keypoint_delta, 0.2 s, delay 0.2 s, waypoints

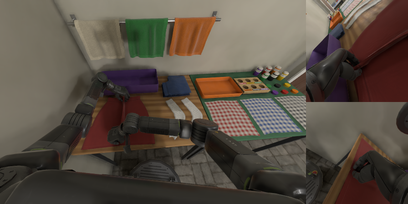R -196 623 185, 0 100 0, -100 0 -7, 7, tips 16 34 123, 21 54 124, 4 58 124, -12 54 122, -28 56 109. L -217 623 488, 0 100 0, -100 0 -7, 10, tips 15 -35 124, 21 -58 124, 4 -61 124, -12 -57 122, -28 -58 109. Base. Head 5 52. Camera 1418, 0 80 60, 100 0 0

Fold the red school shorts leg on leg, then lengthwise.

R500498500505501500495501500t500497500i500500500m500498501r500495500l500496500 L500501500503500500494500499t500495500i500503500m500502500r500502500l501502500 B501501500
